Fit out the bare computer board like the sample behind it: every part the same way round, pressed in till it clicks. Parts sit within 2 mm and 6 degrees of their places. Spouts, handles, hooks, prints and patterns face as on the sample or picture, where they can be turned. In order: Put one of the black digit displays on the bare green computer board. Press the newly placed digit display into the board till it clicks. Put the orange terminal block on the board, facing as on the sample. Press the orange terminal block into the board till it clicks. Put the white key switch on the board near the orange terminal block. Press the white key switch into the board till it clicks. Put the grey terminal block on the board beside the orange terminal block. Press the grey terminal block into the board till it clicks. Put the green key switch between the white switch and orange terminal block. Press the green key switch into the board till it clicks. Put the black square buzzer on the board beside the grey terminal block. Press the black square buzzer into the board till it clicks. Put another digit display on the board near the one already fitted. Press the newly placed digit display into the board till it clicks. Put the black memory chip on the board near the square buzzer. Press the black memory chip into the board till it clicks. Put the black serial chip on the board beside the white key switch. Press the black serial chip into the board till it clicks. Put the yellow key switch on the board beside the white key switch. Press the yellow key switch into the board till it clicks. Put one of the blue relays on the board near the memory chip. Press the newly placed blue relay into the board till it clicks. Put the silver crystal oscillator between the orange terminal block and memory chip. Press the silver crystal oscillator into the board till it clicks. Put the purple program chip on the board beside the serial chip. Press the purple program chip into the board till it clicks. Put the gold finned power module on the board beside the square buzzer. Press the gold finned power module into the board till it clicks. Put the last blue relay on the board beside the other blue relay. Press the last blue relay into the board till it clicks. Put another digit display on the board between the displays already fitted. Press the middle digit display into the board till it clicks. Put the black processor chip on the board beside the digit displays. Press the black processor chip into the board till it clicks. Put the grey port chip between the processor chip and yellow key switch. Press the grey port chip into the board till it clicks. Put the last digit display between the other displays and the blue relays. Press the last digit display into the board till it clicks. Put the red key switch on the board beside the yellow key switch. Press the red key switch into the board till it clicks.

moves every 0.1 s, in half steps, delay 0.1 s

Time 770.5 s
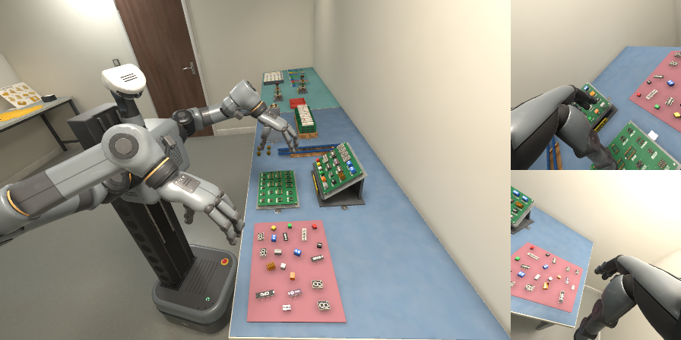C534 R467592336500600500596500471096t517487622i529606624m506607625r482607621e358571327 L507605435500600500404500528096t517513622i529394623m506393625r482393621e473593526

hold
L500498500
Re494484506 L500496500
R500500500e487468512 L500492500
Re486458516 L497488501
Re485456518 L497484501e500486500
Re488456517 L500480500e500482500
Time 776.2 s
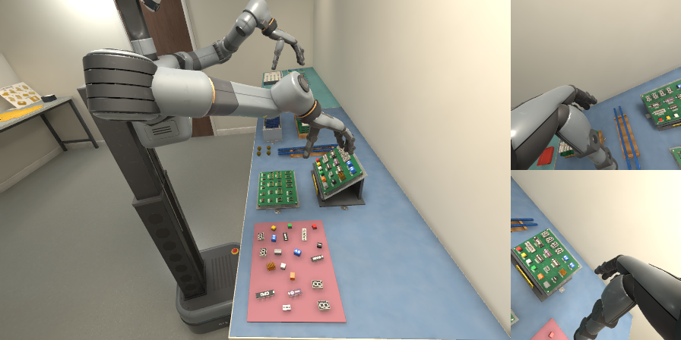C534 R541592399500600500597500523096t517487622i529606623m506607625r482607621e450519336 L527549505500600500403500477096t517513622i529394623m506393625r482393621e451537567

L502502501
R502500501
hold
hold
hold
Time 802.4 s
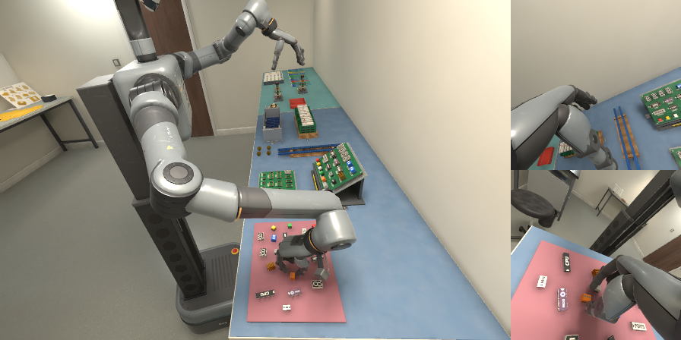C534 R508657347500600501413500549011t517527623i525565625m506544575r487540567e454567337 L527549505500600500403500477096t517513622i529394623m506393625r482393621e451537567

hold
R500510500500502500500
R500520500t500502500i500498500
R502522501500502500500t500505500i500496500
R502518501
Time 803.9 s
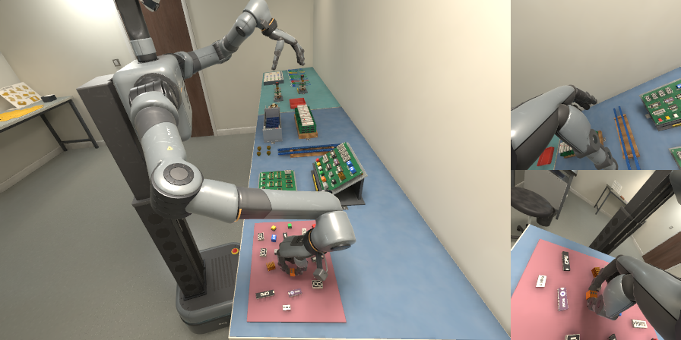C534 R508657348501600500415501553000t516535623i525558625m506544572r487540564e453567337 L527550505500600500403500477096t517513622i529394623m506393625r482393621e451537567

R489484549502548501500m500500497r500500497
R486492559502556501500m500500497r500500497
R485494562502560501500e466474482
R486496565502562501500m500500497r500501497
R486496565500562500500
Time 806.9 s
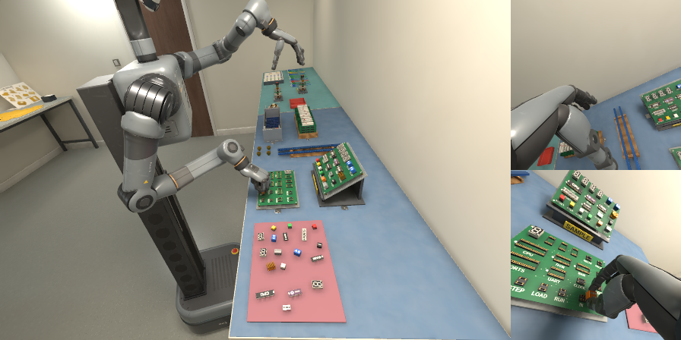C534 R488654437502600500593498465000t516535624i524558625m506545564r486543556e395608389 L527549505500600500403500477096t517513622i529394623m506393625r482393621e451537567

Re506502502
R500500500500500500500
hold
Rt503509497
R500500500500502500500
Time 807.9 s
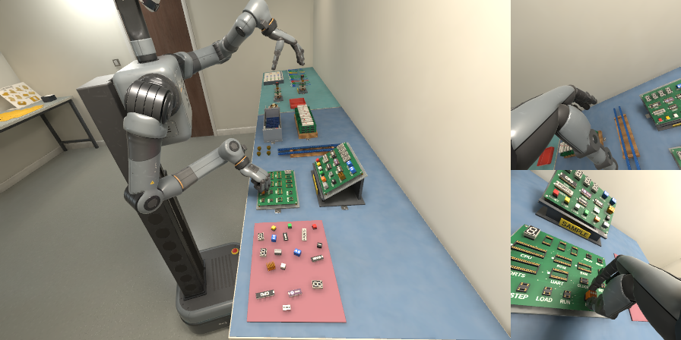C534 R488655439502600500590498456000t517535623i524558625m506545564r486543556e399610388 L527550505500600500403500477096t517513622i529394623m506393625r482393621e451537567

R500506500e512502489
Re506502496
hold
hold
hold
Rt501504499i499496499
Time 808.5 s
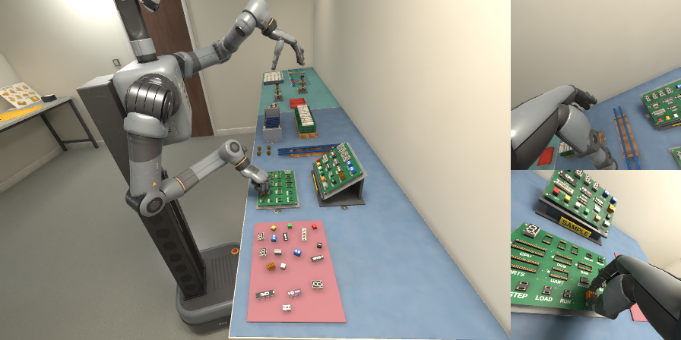C534 R488656439502600500590498456000t517535623i524558625m506545564r486543556e402610385 L527549505500600500403500477096t517513622i529394623m506393625r482393621e451537567

R500500500500502500500t500499500i500501500
hold
R500500500500500500500t500498500i500502500
Rt500498500i500502500
R500496500t500497500i500503500
R500488500m500500501r500499501
R500480500m500499505r500499505
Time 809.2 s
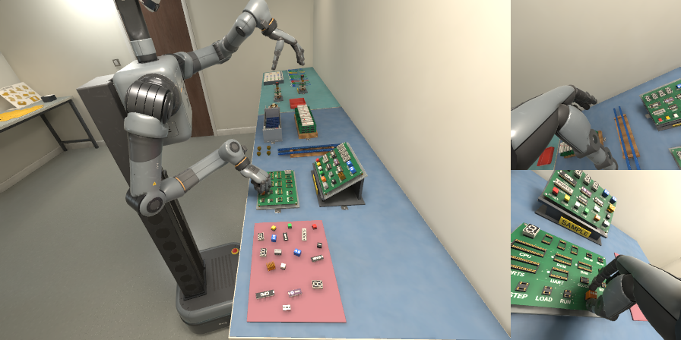C534 R488656439502600500589498455005t517532623i525561625m506545564r486543556e402610386 L527549505500600500403500477096t517513622i529394623m506393625r482393621e451537567

R495482502500498500500i500501500m500500506r500497507
R489486502499496502500m500500506r500498507
R480492503501494504500m500500506r500499505
R477498505501492504500m500499505r500500503
R487508502
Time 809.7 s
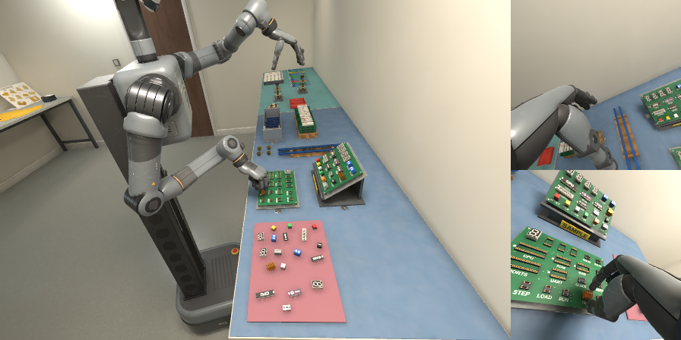C534 R487652439501600500590499457007t516530623i525563625m506545570r487540564e400609385 L527549505500600500403500477096t517513622i529394623m506393625r482393621e451537567

R496516499r500500501
R503524499
R503532499
R499530497i500504501
R496530501i500506502
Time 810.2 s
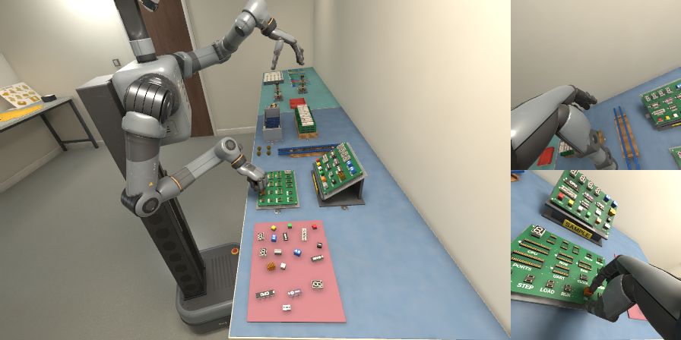C534 R485654440502600500591498459005t516530623i525559623m506544574r487540566e399609384 L526549505500600500403500477096t517513622i529394623m506393625r482393621e451537567

R496528501i500507503
Ri501508504
R494526500i501510504
R494514500i501511504
R498502495500498506500t500498500i501514504
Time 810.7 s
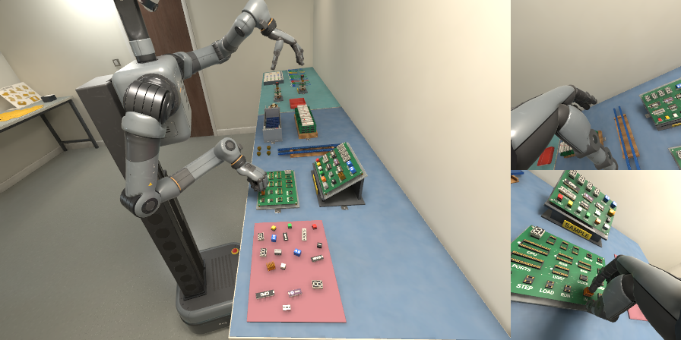C534 R485653440503600501591498459005t516530623i525559624m506544574r487540566e399609384 L526549505500600500403500477096t517513622i529394623m506393625r482393621e451537567

R505492472498488506500i501513503e501490466
R514482441499478504500i501512502e502478435
R519482409499466502500i500501499e495456399
R521486386500456500500i499494498e494430371
R522490376500450500500i499493498e500404360
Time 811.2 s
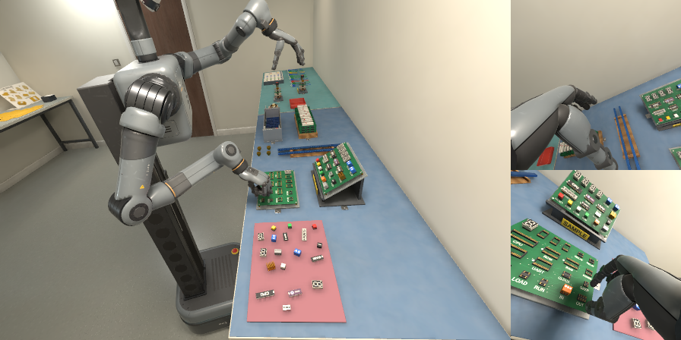C534 R488650425500600500598500479013t516528623i526571626m506544574r487540566e399604371 L527550505500600500403500477096t517513622i529394623m506393625r482393621e451537567

R525494375500448500500e509382365
R527498376501448498500e521364380
R527498376501448498500i500499500
R525498373500448500500
R527500374500448500500
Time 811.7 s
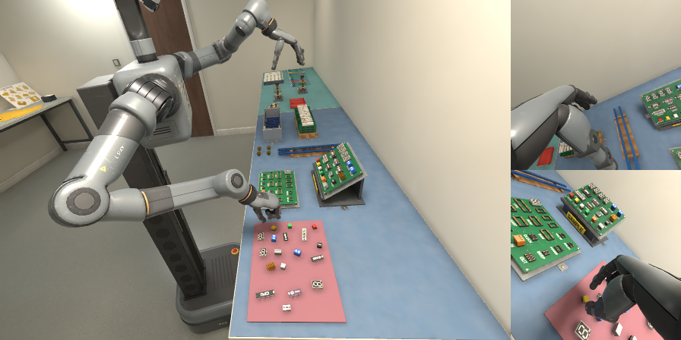C534 R494650390500600500596500528010t516528623i525565625m506544574r487540566e403570336 L527549505500600500403500477096t517513622i529394623m506393625r482393621e451537567

R528504376502450501500
R528506385503452499500
R525514403501458498500
R519520422500468500500
R512522449500480500500
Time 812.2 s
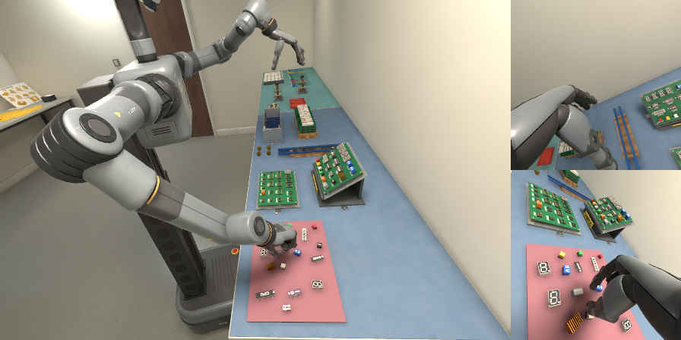C534 R501652359500600500575500567010t516528623i525565625m506544574r487540566e429536328 L527550505500600500403500477096t517513622i529394623m506393625r482393621e451537567

R505520474498490499500
R499514491
hold
hold
hold
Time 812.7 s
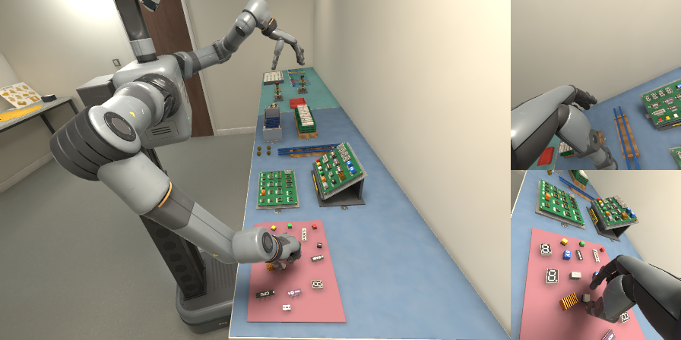C534 R502656354500600500570500572010t516528623i525565625m506544574r487540566e436536329 L526549505500600500403500477096t517513622i529394623m506393625r482393621e451537567

R500506500
R500514500
R500518500
R499520502t501502500i500498500
R499518502t500504500i499495500
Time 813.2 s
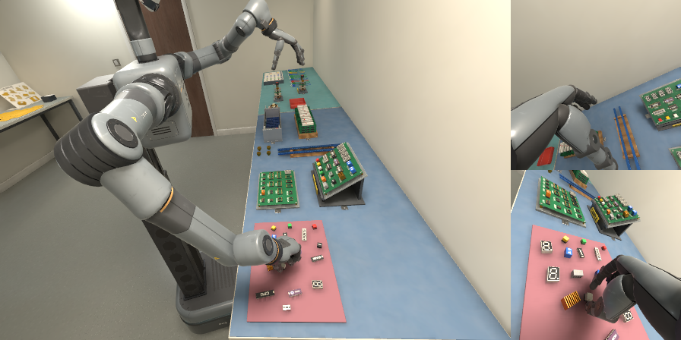C534 R502659354500600500570500572010t516528623i525565625m506544574r487540566e436539328 L527549505500600500403500477096t517513622i529394623m506393625r482393621e451537567

R500512500t500504500
R500506500t500504500i500495500
R500502500t500504500i499495500
Rt500504500i499495500
Rt500501499i500498499
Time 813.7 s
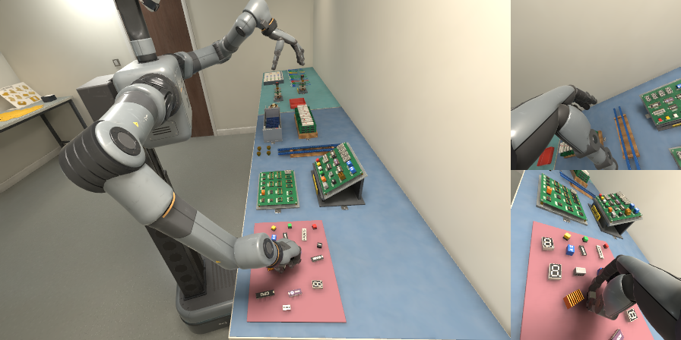C534 R502662354500600500570500572002t517533624i525559625m506544574r487540566e436542328 L527549505500600500403500477096t517513622i529394623m506393625r482393621e451537567

R500498500t501505498i500495497m500500499r500500499
R500486500t501509497i499491496m500500497r500500497
R499472502t501510497
R496460518t502509498m500500497r500500497
R495454539502498501500m500500497r500500497
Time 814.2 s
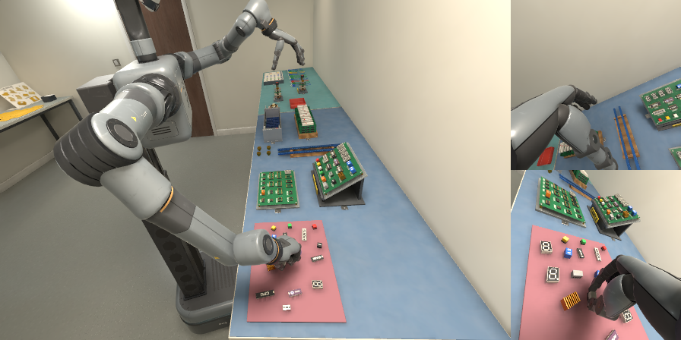C534 R502657354500600500570500571000t516534623i524557624m506544572r487540564e436538328 L527549505500600500403500477096t517513622i529394623m506393625r482393621e451537567

R490460571502494501500i499491497m500500497r500500497
R487470597500490500500m500500497r500500497
R486482612500490500500
R486490618500490500500m500500497r500501497
R487496621502488501500
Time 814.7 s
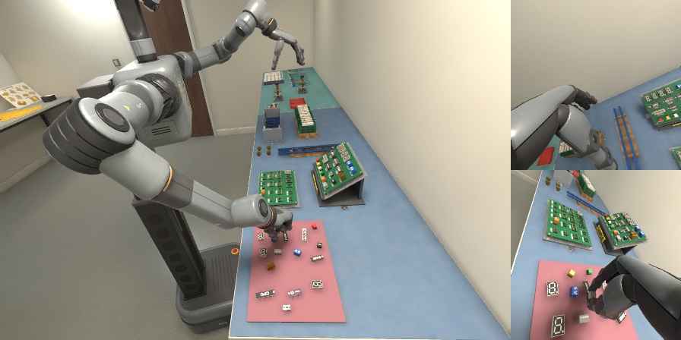C534 R499649378500600500565500576000t516534623i524557625m506544567r487540560e435533329 L527549505500600500403500477096t517513622i529394623m506393625r482393621e451537567

R486500620503488499500m500500497r500501498
R486500620501490498500
R485500622500490500500
R487498623502488501500m500501499r500501499
R487498623502488501500e528596523
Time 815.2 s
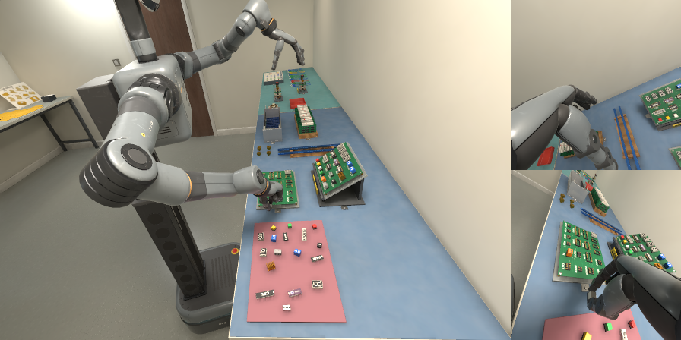C534 R495649411501600501557499582000t516534623i524557625m506544564r487542557e438550329 L527549505500600500403500477096t517513622i529394623m506393625r482393621e451537567

R486500620502488501500e530600534
R486500620503488499500e531602545
R486504618503490499500
R489508611500490500500
R491514592500492500500
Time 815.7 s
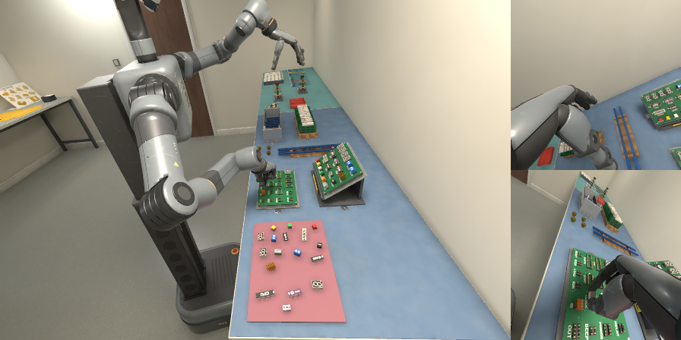C534 R491649444501600502547498588001t516534623i524557625m506545563r486543556e446578339 L527549505500600500403500477096t517513622i529394623m506393625r482393621e451537567

R491520573502494501500
R495522545
R497520520
R498512506501498498500
hold
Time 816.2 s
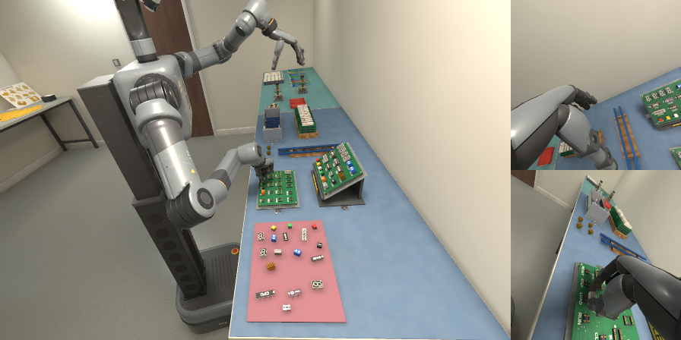C534 R490654459500600502544498590001t516534623i524557625m506545563r486543556e451592352 L527550505500600500403500477096t517513622i529394623m506393625r482393621e451537567

hold
hold
R502504501500502500500
R502508501500504500500
R502508501
R502506501
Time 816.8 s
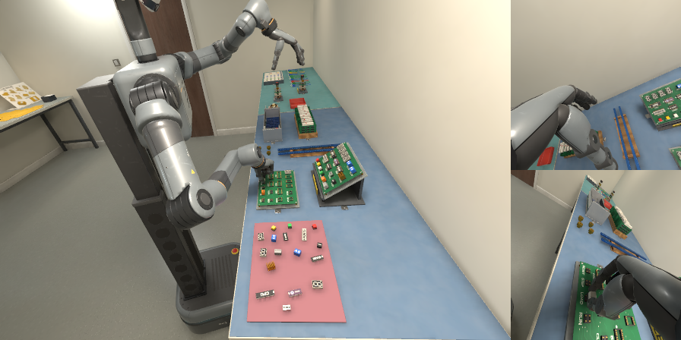C534 R490656459501600502544498590001t516534623i524557625m506545563r486543556e450593352 L527550505500600500403500477096t517513622i529394623m506393625r482393621e451537567

R502506501
R500506500
hold
hold
hold
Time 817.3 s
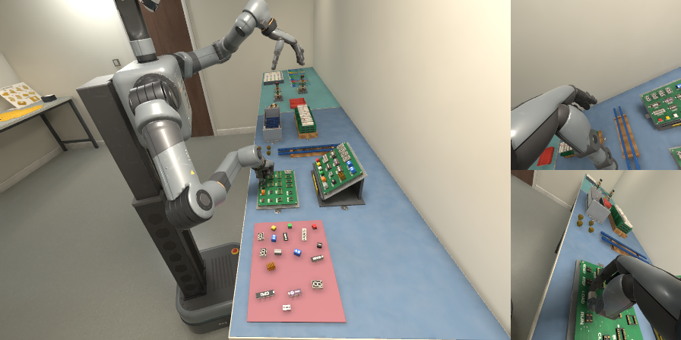C534 R490657459501600502545498590001t516534623i524557625m506545563r486543556e450594353 L526549505500600500403500477096t517513622i529394623m506393625r482393621e451537567

Rt502507498i499494498
Rt501502499i500498499
Rt500499500i500501500
Rt500499500i500501500
R500500500t500498500i500502500
